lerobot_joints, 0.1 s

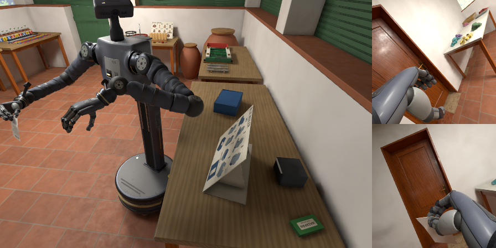R joints 17 51 -23 98 141 -22 -28, 578 -203 264, 24 93 -28, 89 -10 44, 0, tips 15 41 123, 23 52 125, 6 52 124, -10 43 56, -22 42 51. L joints 26 69 -15 135 54 -57 33, 498 240 335, 41 -16 -90, -84 33 -44, 56, tips 15 -11 124, 21 -82 125, 4 -82 125, -12 -83 122, -27 -85 109. Torso joints 749. Base. Camera 785 922 780, -68 -45 -57, -55 83 0
{"right_j1.pos": 17.1, "right_j2.pos": 51.1, "right_j3.pos": -23.4, "right_j4.pos": 98.5, "right_j5.pos": 141.2, "right_j6.pos": -22.2, "right_j7.pos": -28.1, "right_grip.pos": 0, "right_thumb_x.pos": 15.0, "right_thumb_y.pos": 40.7, "right_thumb_z.pos": 123.4, "right_index_x.pos": 22.9, "right_index_y.pos": 51.7, "right_index_z.pos": 124.7, "right_middle_x.pos": 5.6, "right_middle_y.pos": 51.5, "right_middle_z.pos": 124.3, "right_ring_x.pos": -10.1, "right_ring_y.pos": 43.1, "right_ring_z.pos": 55.8, "right_little_x.pos": -22.1, "right_little_y.pos": 42.0, "right_little_z.pos": 50.6, "left_j1.pos": 26.2, "left_j2.pos": 69.1, "left_j3.pos": -14.6, "left_j4.pos": 134.6, "left_j5.pos": 53.8, "left_j6.pos": -56.9, "left_j7.pos": 33.0, "left_grip.pos": 58, "left_thumb_x.pos": 15.1, "left_thumb_y.pos": -11.2, "left_thumb_z.pos": 124.1, "left_index_x.pos": 21.0, "left_index_y.pos": -81.8, "left_index_z.pos": 125.2, "left_middle_x.pos": 4.1, "left_middle_y.pos": -81.9, "left_middle_z.pos": 125.1, "left_ring_x.pos": -12.3, "left_ring_y.pos": -82.8, "left_ring_z.pos": 121.9, "left_little_x.pos": -27.4, "left_little_y.pos": -84.6, "left_little_z.pos": 109.2, "t1.pos": 749.5, "forward.pos": 0.0, "left.pos": 0.0, "turn_left.pos": 0.0}

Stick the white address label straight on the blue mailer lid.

{"right_j1.pos": 17.3, "right_j2.pos": 51.0, "right_j3.pos": -23.6, "right_j4.pos": 98.3, "right_j5.pos": 141.1, "right_j6.pos": -22.2, "right_j7.pos": -28.0, "right_grip.pos": 0, "right_thumb_x.pos": 15.1, "right_thumb_y.pos": 50.6, "right_thumb_z.pos": 119.7, "right_index_x.pos": 21.8, "right_index_y.pos": 45.8, "right_index_z.pos": 122.4, "right_middle_x.pos": 5.4, "right_middle_y.pos": 46.8, "right_middle_z.pos": 121.6, "right_ring_x.pos": -10.2, "right_ring_y.pos": 43.3, "right_ring_z.pos": 55.7, "right_little_x.pos": -21.5, "right_little_y.pos": 41.5, "right_little_z.pos": 50.9, "left_j1.pos": 26.2, "left_j2.pos": 69.1, "left_j3.pos": -14.7, "left_j4.pos": 134.5, "left_j5.pos": 53.8, "left_j6.pos": -56.8, "left_j7.pos": 32.9, "left_grip.pos": 58, "left_thumb_x.pos": 15.1, "left_thumb_y.pos": -11.3, "left_thumb_z.pos": 124.1, "left_index_x.pos": 20.9, "left_index_y.pos": -81.9, "left_index_z.pos": 125.2, "left_middle_x.pos": 4.1, "left_middle_y.pos": -82.3, "left_middle_z.pos": 125.9, "left_ring_x.pos": -12.3, "left_ring_y.pos": -83.4, "left_ring_z.pos": 121.9, "left_little_x.pos": -27.5, "left_little_y.pos": -84.8, "left_little_z.pos": 109.2, "t1.pos": 749.5, "forward.pos": -1.3, "left.pos": 0.0, "turn_left.pos": -0.2}
